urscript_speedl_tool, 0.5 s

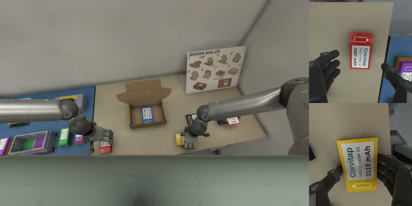R 200 795 196, -1 100 0, 1 0 -100, 70, tips 0 -45 145, 23 42 146, 0 42 147, -23 42 146. L -300 719 178, -1 100 1, -100 -1 -10, 91, tips 0 56 145, 23 -54 147, 0 -53 147, -23 -53 147. Base. Head 0 60. Camera 813, 0 87 50, 100 0 0

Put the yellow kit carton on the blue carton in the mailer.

speedl(in_tool([-0.002, 0.000, -0.005, 0.00, 0.00, 0.00]), a=5) # right
rq_move(147) # right
set_thumb([0.000, 0.006, -0.002]) # right
set_index([0.000, -0.003, -0.001]) # right
set_middle([0.000, -0.002, -0.002]) # right
set_ring([0.000, -0.002, -0.001]) # right
speedl(in_tool([0.000, 0.000, 0.000, 0.00, 0.00, 0.00]), a=5) # left
rq_move(69) # left
set_thumb([0.000, 0.000, 0.000]) # left
set_index([0.000, 0.000, 0.000]) # left
set_middle([0.000, 0.000, 0.000]) # left
set_ring([0.000, 0.000, 0.000]) # left
set_base([0.000, 0.000, 0.000])
set_head([0.00, 0.00])
